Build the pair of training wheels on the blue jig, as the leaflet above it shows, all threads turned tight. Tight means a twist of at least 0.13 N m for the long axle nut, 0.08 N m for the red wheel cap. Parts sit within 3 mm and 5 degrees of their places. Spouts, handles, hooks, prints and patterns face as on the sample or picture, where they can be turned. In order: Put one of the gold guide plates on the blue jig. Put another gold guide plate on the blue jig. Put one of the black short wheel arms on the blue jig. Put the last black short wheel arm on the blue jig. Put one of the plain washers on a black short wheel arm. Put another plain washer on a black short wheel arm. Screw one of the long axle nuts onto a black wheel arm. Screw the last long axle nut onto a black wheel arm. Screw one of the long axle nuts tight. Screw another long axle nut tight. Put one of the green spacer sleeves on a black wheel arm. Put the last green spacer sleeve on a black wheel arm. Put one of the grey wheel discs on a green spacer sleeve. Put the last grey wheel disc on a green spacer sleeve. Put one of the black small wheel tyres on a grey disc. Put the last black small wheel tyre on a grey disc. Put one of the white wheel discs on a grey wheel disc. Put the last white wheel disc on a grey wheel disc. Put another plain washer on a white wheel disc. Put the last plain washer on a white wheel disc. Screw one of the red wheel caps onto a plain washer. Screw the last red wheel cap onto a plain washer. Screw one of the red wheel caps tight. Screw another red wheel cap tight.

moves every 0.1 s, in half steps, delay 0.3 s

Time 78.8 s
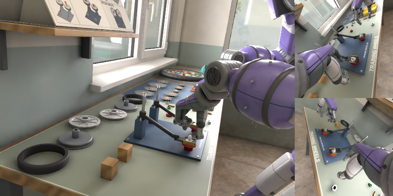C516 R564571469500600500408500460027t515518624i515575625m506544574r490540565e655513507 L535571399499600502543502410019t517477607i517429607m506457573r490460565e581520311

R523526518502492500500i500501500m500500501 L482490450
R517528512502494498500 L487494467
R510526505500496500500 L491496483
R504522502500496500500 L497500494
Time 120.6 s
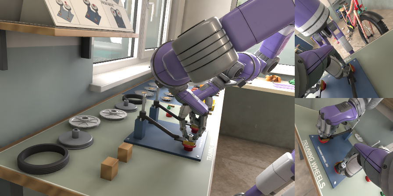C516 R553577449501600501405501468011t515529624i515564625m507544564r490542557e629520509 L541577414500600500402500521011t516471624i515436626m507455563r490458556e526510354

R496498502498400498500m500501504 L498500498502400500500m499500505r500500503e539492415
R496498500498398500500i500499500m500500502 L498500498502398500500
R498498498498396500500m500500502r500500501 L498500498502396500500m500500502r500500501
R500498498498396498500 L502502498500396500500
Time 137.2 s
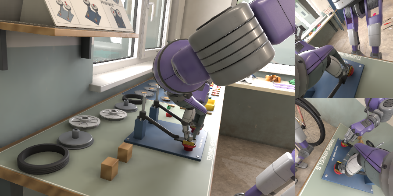C516 R553577449501600500444500417003t514534623i516560625m507544563r490542557e613507521 L541577414499600501410500456003t515466624i516440625m507456565r490458557e530506336

R502498500500606502500 L500498502500606502500
R502498500500590500500e540566411 L500496502498588502500e484488573
R502498498502546500500 L500496502498544502500
hold
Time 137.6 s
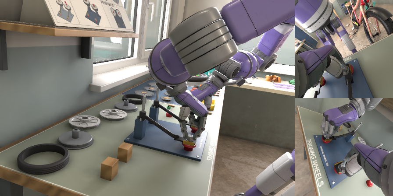C516 R553577449500600499403500477004t515534623i516560625m507545563r490543556e629519510 L541577414500600501405500530004t516466624i516441625m507455563r490457556e524506353

L502498502500502500500
hold
hold
Rt503516494i503484494 Lt501483494i503517494
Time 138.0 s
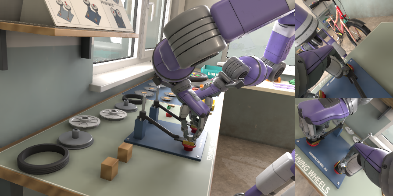C516 R553577449500600500400500507004t515534624i516560625m507545563r490543556e634528499 L541577414500600500417500556004t516466624i516441625m507455562r490457556e522505363

Rt500502500i500498500 Lt500498500i500502500
Rt500499500i500501500 Lt500501500i500499500
R500500500500494500500t500499500i500501500 L502498502500494500500t500501500i500499500
R500500500500456500500t500498499i500501499 L500498502500458500500t500501499i500499499
R498500500500416500500t500498500i500502500 L500500500500418500500t500502499i500498499
R498500500500398500500t500494500i499505500m500500502r500499503 L498502498500396500500t499506500i499494500m500500502r500501503
R500500502498394500500i500505500m500499506r500499505 L498502498502394500500m500501507r500502506e522502408
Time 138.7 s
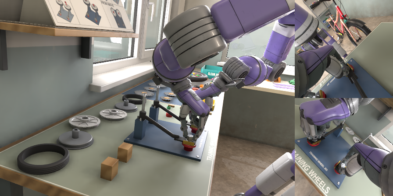C516 R553577449500600500400500502007t515532624i515563625m507545563r490543556e633526502 L541577414500600500415500552007t516469624i516438626m507455562r490457556e522505361

R500498502498398500500t500496501i500503500m500499504r500499505 L498500498502398500500t499503501m500501505r500503506
R498498504498404500500m499499507r500499506 L498498500502404500500i500499500m500503505r500501506
R498500504500404500500r500499505 L500500498502404498500m500502504r500500504
R496498502500404500500m500500505r500499504 L500500498502404498500
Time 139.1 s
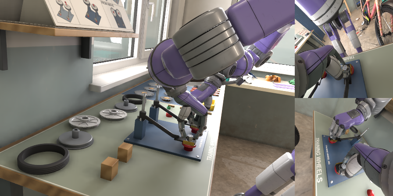C516 R553577449500600500420500440014t515527624i515567625m507545565r490542558e623514516 L541577414499600500401499489014t515474624i515433625m507456565r490459559e526507347

R498498500500402498500m500500502 L500500498500402500500m499500502r500500502
R500498498498402498500m500500502 L500500500500404500500m499499502
R500498498498400498500 L502500500502402500500e567524446
R498498500500398500500 L502500500502400500500
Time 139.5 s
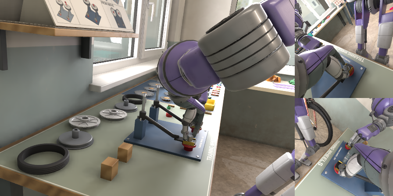C516 R553577449499600501487501401016t515526625i515568625m506543573r490540565e602504521 L540577414500600500440500420014t515474624i515432625m507458571r490460565e536506326

R500500500502398500500 L502502498502400502500m500499502
R500500498502396500500 L500500500502398502500
R500500498502394498500 L500500500500396502500
R500498500502392498500e425488441 L500500500500392502500
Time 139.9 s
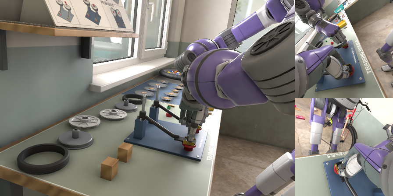C516 R553577449499600500549500413015t515526625i515568625m506543574r490540566e589505515 L540577414501600500500500400015t515474624i515432625m506458573r490460566e547511318

R498498502502414498500 L500500498500412502500
R498498502500454500500 L500500498498452502500
hold
R500500500502498500500
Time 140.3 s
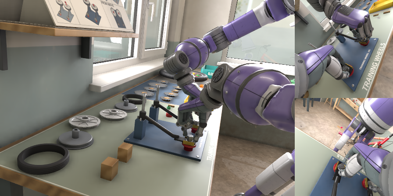C516 R553577449499600500596500473015t515526625i515568625m506543574r490540566e573505503 L540577414500600501569500428015t515474624i515432625m506457574r490460566e569525321

L502500500500500500500
hold
L500500500
Rt501506500i500495500 Lt500495500i500505500
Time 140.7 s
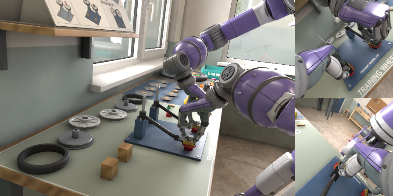C516 R553577449500600500600500493015t515526625i515568625m506543574r490540566e570504500 L540577414500600500583500444015t515474624i515432625m506457574r490460566e576529325

R498500500
R498500500500502498500t500506500i500495500 Lt500495500i500505500
Rt500505500i500495500 L500502500498502500500t500495500i500506500
Rt500505500i500495500 Lt500495500i501505500
